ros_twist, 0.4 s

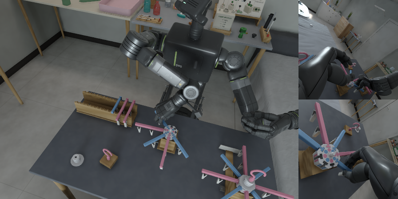R 446 -4 119, -17 -16 -97, 77 -63 -3, 7, tips 15 35 124, 24 57 126, 7 57 125, -10 43 56, -22 42 51. L 464 304 331, -9 -98 -19, -100 10 -1, 23, tips 15 -28 124, 23 -66 125, 6 -66 125, -10 -40 66, -21 -39 59. Base. Camera 1001 114 861, -64 -23 -73, -39 92 6

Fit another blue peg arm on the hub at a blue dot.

right_twist: {linear: {x: 0.000, y: 0.000, z: 0.000}, angular: {x: 0.00, y: 0.00, z: 0.00}}
right_gripper: {position: 0.008}
right_thumb: {thumb_x: -0.007, thumb_y: -0.050, thumb_z: 0.018}
right_index: {index_x: 0.004, index_y: 0.028, index_z: 0.010}
right_middle: {middle_x: 0.002, middle_y: 0.024, middle_z: 0.011}
right_ring: {ring_x: 0.000, ring_y: 0.000, ring_z: 0.000}
right_little: {little_x: 0.000, little_y: 0.000, little_z: 0.000}
left_twist: {linear: {x: 0.000, y: 0.000, z: 0.000}, angular: {x: 0.00, y: 0.00, z: 0.00}}
left_gripper: {position: 0.023}
left_thumb: {thumb_x: 0.000, thumb_y: 0.000, thumb_z: 0.000}
left_index: {index_x: 0.000, index_y: 0.000, index_z: 0.000}
left_middle: {middle_x: 0.000, middle_y: 0.000, middle_z: 0.000}
left_ring: {ring_x: 0.000, ring_y: 0.000, ring_z: 0.000}
left_little: {little_x: 0.000, little_y: 0.000, little_z: 0.000}
cmd_vel: {linear: {x: 0.000, y: 0.000}, angular: {z: 0.000}}
